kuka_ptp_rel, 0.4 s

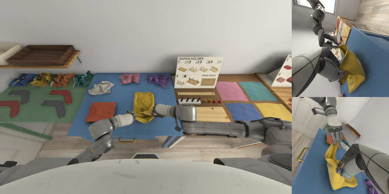R joints 28 56 -77 133 7 -35 34, 410 -60 924, 18 22 -96, 38 88 28, 0, tips 17 43 133, 18 59 134, 7 48 67, -11 47 60. L joints -10 36 -47 138 5 -42 -38, 408 99 924, 70 -5 -71, -8 99 -15, 0, tips 17 -41 134, 18 -58 135, 7 -49 67, -11 -46 61. Torso joints 840. Base. Head 0 54. Camera 126 0 1528, 59 0 -81, 0 -100 0

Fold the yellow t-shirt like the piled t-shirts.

R: PTP_REL {A1 -2.39, A2 1.12, A3 -3.55, A4 -2.13, A5 -3.07, A6 8.75, A7 -7.03}
L: PTP_REL {A1 -9.26, A2 -1.96, A3 -0.47, A4 -3.96, A5 -7.92, A6 12.24, A7 -4.62}
L: SET_thumb({thumb_x 1.0, thumb_y -0.1, thumb_z -0.8})
